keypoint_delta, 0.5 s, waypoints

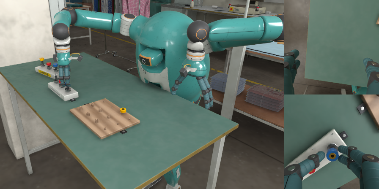R -342 453 1069, 0 100 0, 9 0 -100, 26, tips 0 -22 145, 12 21 147, -12 21 147. L 182 391 801, 0 100 0, -74 0 67, 126, tips 0 75 145, 12 -74 147, -12 -74 147. Camera 531, 1 43 90, 100 -2 0

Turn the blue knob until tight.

R498500499458500472543500527t500500500i500500500m500499500 L500500500
